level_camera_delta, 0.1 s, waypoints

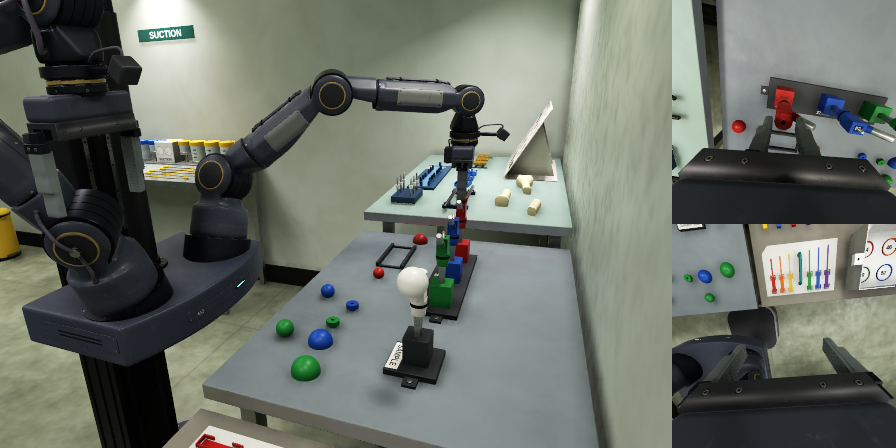R -301 135 567, 0 100 0, -39 0 -92, 110. L 299 304 1126, 0 100 1, -31 1 -95, 32. Base. Camera 1294, -1 31 95, 100 4 0

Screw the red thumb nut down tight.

R500500499 L500503500500481499500 B501500500
